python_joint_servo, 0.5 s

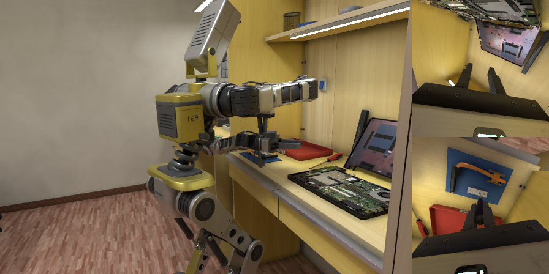R joints 93 8 -91 88 93 -90 70, 421 32 122, 0 0 -100, -15 99 0, 13. L joints 32 -3 -90 108 -35 -42 63, 260 -274 140, 46 -89 0, 89 46 0, 36. Torso joints 313. Base. Camera -572 -837 399, 58 78 -22, 80 -60 -5
right.servo_j([1.625, 0.148, -1.591, 1.531, 1.624, -1.562, 1.227])
right.gripper.move(0.013)
left.servo_j([0.564, -0.052, -1.564, 1.888, -0.610, -0.735, 1.093])
left.gripper.move(0.036)
torso.move(0.313)
base.move(0.000, 0.000, 0.000)

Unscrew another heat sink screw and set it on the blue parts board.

right.servo_j([1.637, 0.134, -1.577, 1.522, 1.636, -1.578, 1.250])
right.gripper.move(0.000)
